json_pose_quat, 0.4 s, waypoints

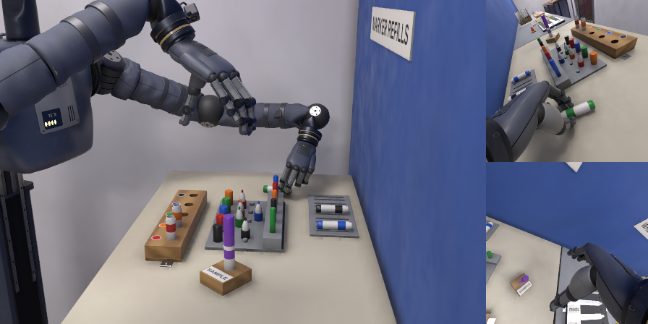R 580 -131 324, 0 0 -100, 100 0 0, 96, tips 15 -12 123, 21 106 124, 4 106 125, -13 107 122, -28 104 102. L 526 390 18, -30 -6 -95, -21 98 0, 17, tips 15 -29 124, 24 -60 126, 6 -61 125, -10 -41 60, -21 -41 54. Base. Camera 945 -867 517, -38 87 -31, 92 39 -1
{"right": {"position": [0.580, -0.131, 0.324], "rotation": [0.000, -0.707, -0.707, 0.000], "gripper": 0.096, "thumb": [0.015, -0.012, 0.123], "index": [0.021, 0.106, 0.124], "middle": [0.004, 0.106, 0.125], "ring": [-0.013, 0.107, 0.122], "little": [-0.028, 0.104, 0.102]}, "left": {"position": [0.526, 0.390, 0.018], "rotation": [0.153, 0.103, -0.983, 0.014], "gripper": 0.017, "thumb": [0.015, -0.029, 0.124], "index": [0.024, -0.060, 0.126], "middle": [0.006, -0.061, 0.125], "ring": [-0.010, -0.041, 0.060], "little": [-0.021, -0.041, 0.054]}, "base": [0.000, 0.000, 0.000]}

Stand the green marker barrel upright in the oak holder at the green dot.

{"left": {"position": [0.523, 0.384, 0.048], "rotation": [0.115, 0.084, -0.990, 0.022], "gripper": 0.001, "thumb": [0.015, -0.035, 0.123], "index": [0.023, -0.056, 0.125], "middle": [0.006, -0.059, 0.125], "little": [-0.020, -0.040, 0.054]}}
